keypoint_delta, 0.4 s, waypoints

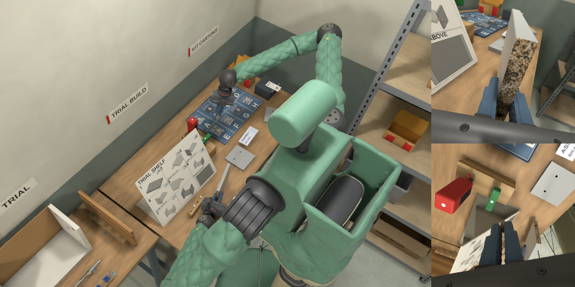R 67 1478 1265, -18 96 -23, 98 19 1, 6. L 80 1700 928, 33 25 91, 94 0 -34, 16. Base. Camera 2596, 3 81 59, 100 -4 0

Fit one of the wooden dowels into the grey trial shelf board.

R482501456487477451474479450 L457433479498480503528485493 B500500500
